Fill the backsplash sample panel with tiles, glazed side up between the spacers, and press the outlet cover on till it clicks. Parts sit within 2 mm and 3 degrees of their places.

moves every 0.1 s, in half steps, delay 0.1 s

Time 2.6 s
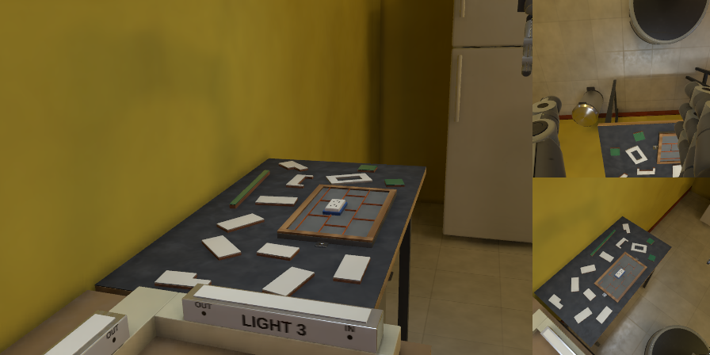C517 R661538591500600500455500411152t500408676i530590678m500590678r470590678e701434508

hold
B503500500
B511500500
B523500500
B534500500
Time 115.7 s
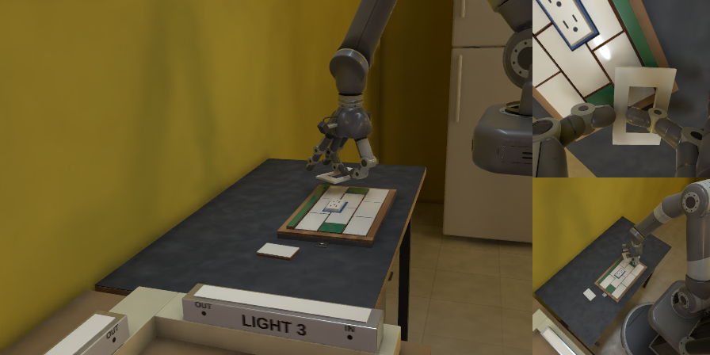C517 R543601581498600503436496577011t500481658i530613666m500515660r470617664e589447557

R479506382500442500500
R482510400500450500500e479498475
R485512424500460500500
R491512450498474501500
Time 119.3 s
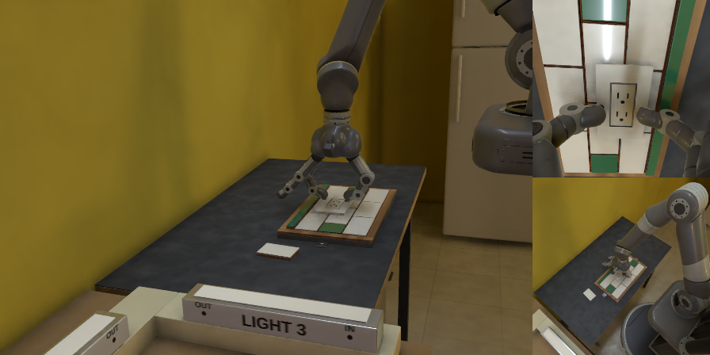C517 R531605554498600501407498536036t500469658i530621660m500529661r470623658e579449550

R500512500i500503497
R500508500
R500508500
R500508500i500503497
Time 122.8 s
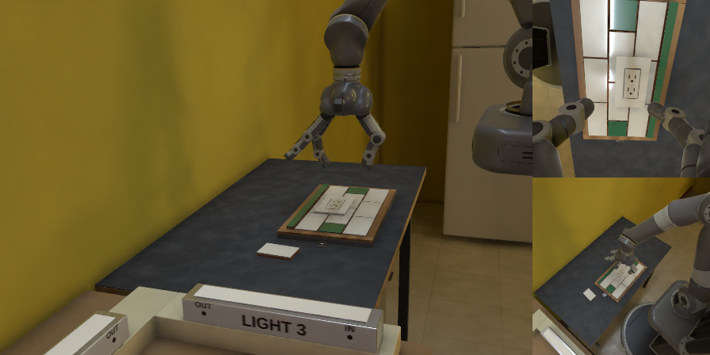C517 R537582552498600501407498536070t500452675i530621660m500546677r470623658e599436539

done
